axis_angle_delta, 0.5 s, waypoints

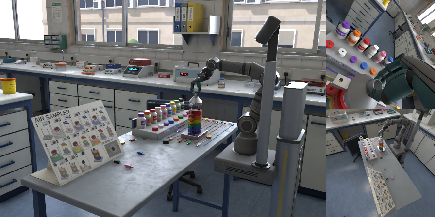R 387 -19 259, 1 0 -100, 96 -28 1, 17, tips 13 23 104, 17 52 105, 3 52 105. Base. Camera -364 1621 606, 50 -84 -24, -86 -51 1

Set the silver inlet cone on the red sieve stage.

position: -0.1 0.0 -1.1; rotation: 0.15 0.88 0.46 0.8; gripper: 0.3; thumb: 0.2 2.0 -0.7; index: 0.0 -1.3 -0.5; middle: 0.1 -0.6 -0.3
base: 0.0 0.0 0.0
